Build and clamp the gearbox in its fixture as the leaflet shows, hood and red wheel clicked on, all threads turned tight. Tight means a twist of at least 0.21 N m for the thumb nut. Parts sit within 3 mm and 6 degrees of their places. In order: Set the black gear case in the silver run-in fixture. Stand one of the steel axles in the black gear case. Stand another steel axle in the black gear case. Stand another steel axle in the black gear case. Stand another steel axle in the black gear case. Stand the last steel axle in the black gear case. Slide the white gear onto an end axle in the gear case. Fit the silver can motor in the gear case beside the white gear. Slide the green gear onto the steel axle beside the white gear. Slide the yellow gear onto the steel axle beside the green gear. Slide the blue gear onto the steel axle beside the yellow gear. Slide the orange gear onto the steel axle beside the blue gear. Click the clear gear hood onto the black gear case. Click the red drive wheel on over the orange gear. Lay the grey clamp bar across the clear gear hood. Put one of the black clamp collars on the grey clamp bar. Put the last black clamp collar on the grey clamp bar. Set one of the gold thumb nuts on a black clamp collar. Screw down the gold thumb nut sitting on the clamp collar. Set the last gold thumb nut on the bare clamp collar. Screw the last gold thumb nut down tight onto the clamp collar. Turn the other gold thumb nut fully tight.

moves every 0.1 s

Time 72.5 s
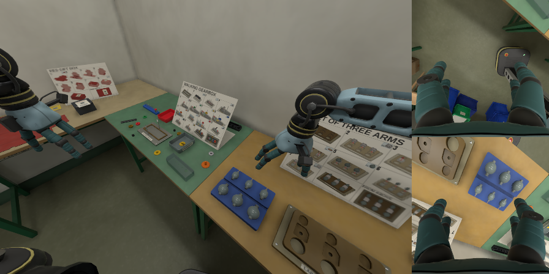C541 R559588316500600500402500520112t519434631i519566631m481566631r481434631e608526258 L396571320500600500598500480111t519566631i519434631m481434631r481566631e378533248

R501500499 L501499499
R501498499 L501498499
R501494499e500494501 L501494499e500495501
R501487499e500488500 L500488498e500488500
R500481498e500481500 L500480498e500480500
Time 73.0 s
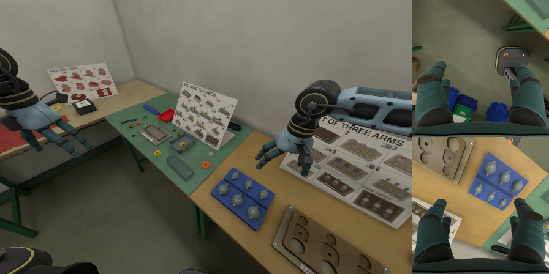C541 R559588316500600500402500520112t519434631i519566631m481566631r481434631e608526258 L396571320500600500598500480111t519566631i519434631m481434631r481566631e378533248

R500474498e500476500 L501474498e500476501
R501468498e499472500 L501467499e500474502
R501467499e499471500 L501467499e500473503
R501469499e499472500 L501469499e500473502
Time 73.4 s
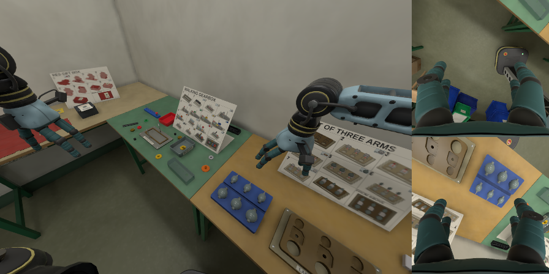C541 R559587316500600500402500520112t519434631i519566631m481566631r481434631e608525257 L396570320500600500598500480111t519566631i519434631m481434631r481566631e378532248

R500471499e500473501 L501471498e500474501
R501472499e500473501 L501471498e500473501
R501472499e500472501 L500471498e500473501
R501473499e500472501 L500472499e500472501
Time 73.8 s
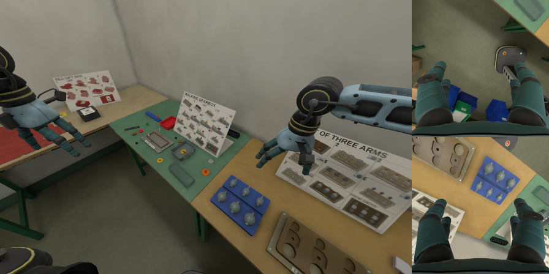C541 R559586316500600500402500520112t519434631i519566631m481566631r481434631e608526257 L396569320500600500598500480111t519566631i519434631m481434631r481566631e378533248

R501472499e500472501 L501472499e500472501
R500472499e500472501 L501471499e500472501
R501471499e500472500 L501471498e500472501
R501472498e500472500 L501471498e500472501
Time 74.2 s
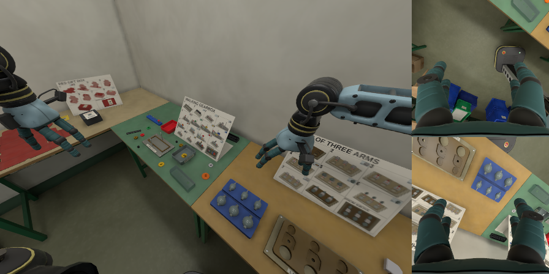C541 R559587316500600500402500520112t519434631i519566631m481566631r481434631e608526258 L396569320500600500598500480111t519566631i519434631m481434631r481566631e378533248

R501471498e500472500 L501470498e500472501
R501472498e500472500 L501471498e500472501
R501472499e500472501 L501472499e500473501
R500472499e499472501 L501472499e500472501
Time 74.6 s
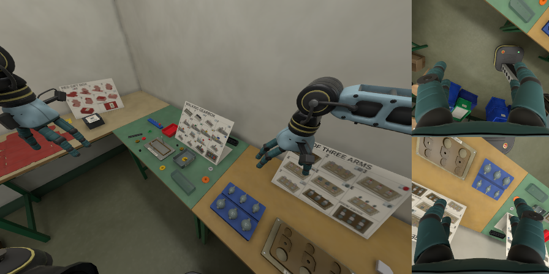C541 R559586316500600500402500520112t519434631i519566631m481566631r481434631e608525257 L396569320500600500598500480111t519566631i519434631m481434631r481566631e378532248

R500472499e499472501 L501472499e500473501
R500474499e500473501 L500473498e500473500
R501478498e500474501 L500478498e500473499
R501484498e501481501 L501484498e500479499
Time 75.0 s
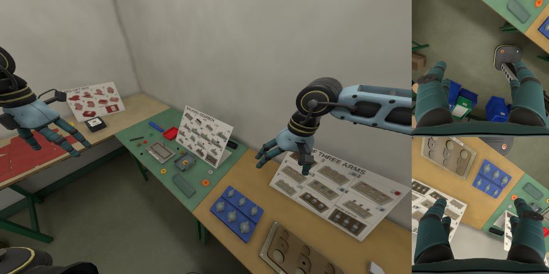C541 R559587316500600500402500520112t519434631i519566631m481566631r481434631e608526258 L396570320500600500598500480111t519566631i519434631m481434631r481566631e378533248

Re500489501
hold
hold
hold
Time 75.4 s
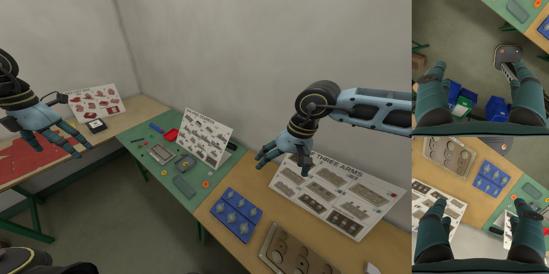C541 R559588316500600500402500520112t519434631i519566631m481566631r481434631e608526258 L396571320500600500598500480111t519566631i519434631m481434631r481566631e378533248

B501501500
B508507499
B519518498
B529527497
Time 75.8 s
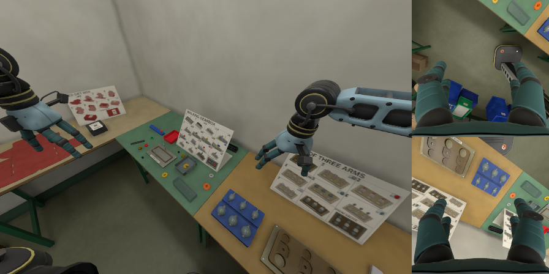C541 R558588317500600501402499520112t519434631i519566631m481566631r481434631e607527259 L396570321499600501598501480111t519566631i519434631m481434631r481566631e377533249

B533531497
B531528497
B522520498
B510509499
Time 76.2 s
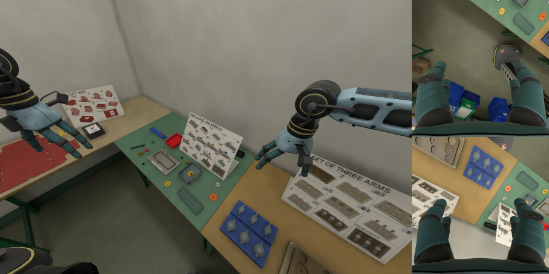C542 R559588315501600499402501520112t519434631i519566631m481566631r481434631e610526254 L397572320501600499598499480111t519566631i519434631m481434631r481566631e380533244

L507492487
B500500499
B501501499
B502502500
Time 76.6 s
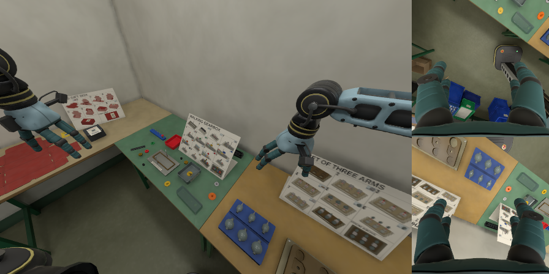C541 R559588317500600500402500520112t519434631i519566631m481566631r481434631e607526260 L396570321500600501598501480111t519566631i519434631m481434631r481566631e377533250

B503503500
B504504500
B505504500
B505504500
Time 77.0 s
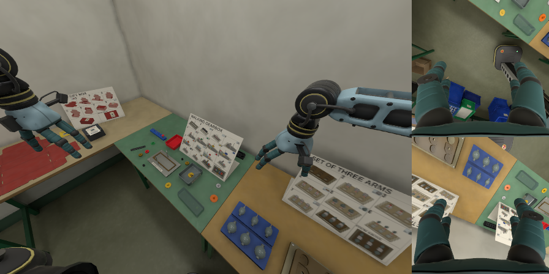C541 R559588316500600500402500520112t519434631i519566631m481566631r481434631e609526257 L396571320500600500598500480111t519566631i519434631m481434631r481566631e379533247

B505505499
B506506499
B506506499
B507506499
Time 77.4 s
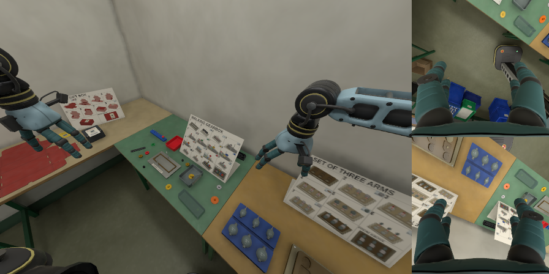C541 R559588316500600500402500520112t519434631i519566631m481566631r481434631e608526257 L396571320500600500598500480111t519566631i519434631m481434631r481566631e378533247

B507507499
B507507500
B507507500
B508507499
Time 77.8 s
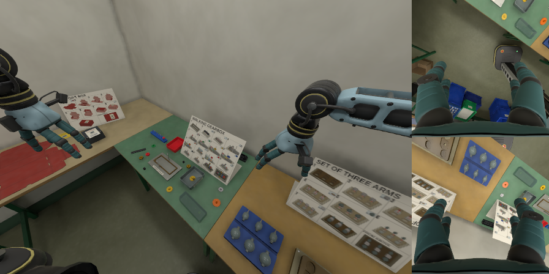C541 R559588316500600500402500520112t519434631i519566631m481566631r481434631e608526257 L396571320500600500598500480111t519566631i519434631m481434631r481566631e378533247

B508507499
B508507499
B508507499
B508508499
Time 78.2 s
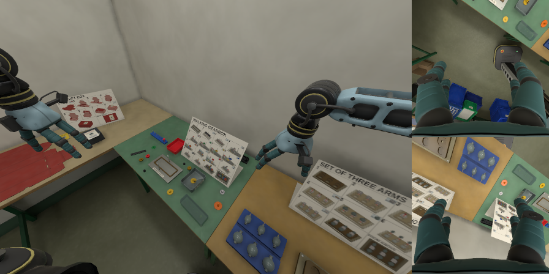C541 R559588316500600500402500520112t519434631i519566631m481566631r481434631e608526257 L396571320500600500598500480111t519566631i519434631m481434631r481566631e378533247

B508508499
B508507499
B507506499
B507506500
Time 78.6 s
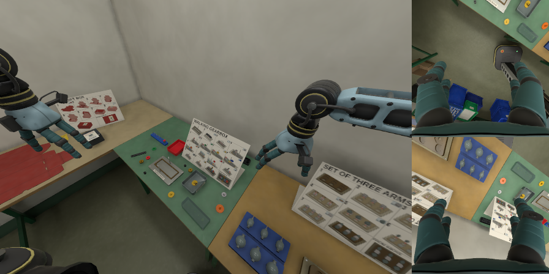C541 R559588316500600500402500520112t519434631i519566631m481566631r481434631e608526258 L396571320500600500598500480111t519566631i519434631m481434631r481566631e378533247

B507506500
B506506499
B506506499
B505505499
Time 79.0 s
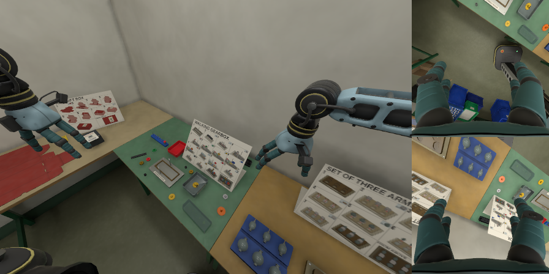C541 R559588316500600500402500520112t519434631i519566631m481566631r481434631e608526257 L396571320500600500598500480111t519566631i519434631m481434631r481566631e378533247

B505504500
B504504500
B504503500
B503503499
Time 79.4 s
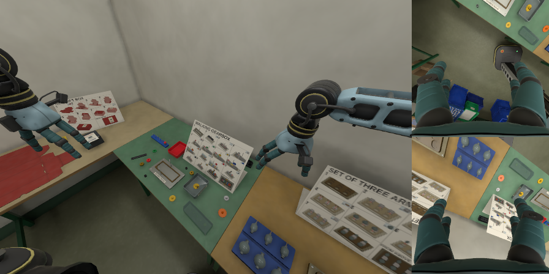C541 R559588316500600500402500520112t519434631i519566631m481566631r481434631e608526258 L396571320500600500598500480111t519566631i519434631m481434631r481566631e378533247

hold
B501502500
hold
hold
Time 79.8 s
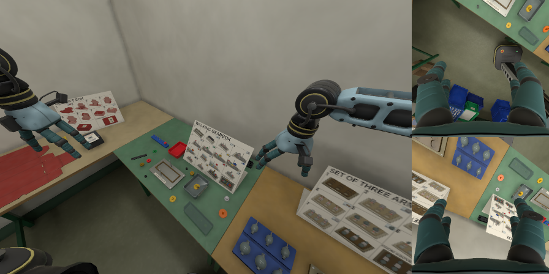C541 R559588316500600500402500520112t519434631i519566631m481566631r481434631e608526258 L396571320500600500598500480111t519566631i519434631m481434631r481566631e378533248

hold
hold
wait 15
B500502500
B499511499
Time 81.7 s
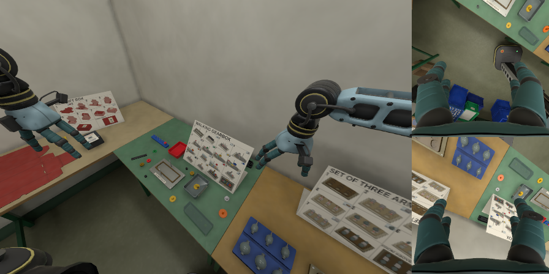C541 R559588316500600500402500520112t519434631i519566631m481566631r481434631e608526258 L396571320500600500598500480111t519566631i519434631m481434631r481566631e378533248

B497523498
B495535498
B494544498
B494550497
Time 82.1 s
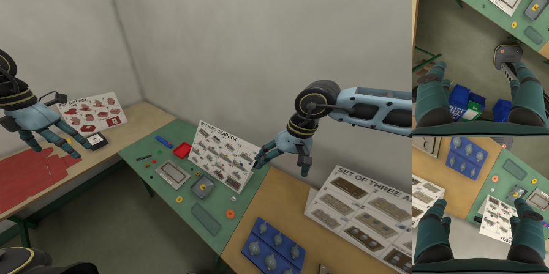C541 R558588316500600500402500520112t519434631i519566631m481566631r481434631e603526258 L395570320499600500598501480111t519566631i519434631m481434631r481566631e373533248

B494553497
B493553497
B494549497
B495541497
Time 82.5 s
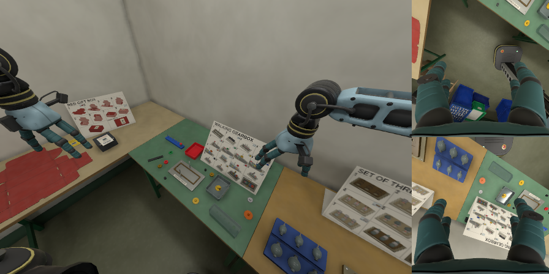C541 R559588316500600500402500520112t519434631i519566631m481566631r481434631e609526257 L397571320500600500598500480111t519566631i519434631m481434631r481566631e379533248

B496531498
B497520499
B500509499
B504508499
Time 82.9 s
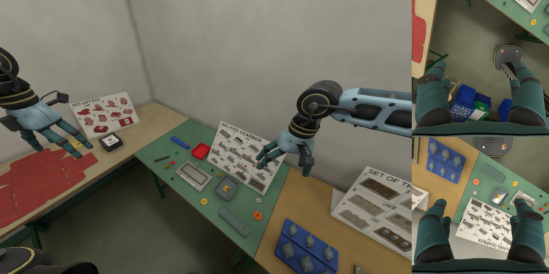C541 R560588316501600500402501520112t519434631i519566631m481566631r481434631e610526257 L397571320500600500598500480111t519566631i519434631m481434631r481566631e380533248

B511515498
B518526497
B524536497
B528545497
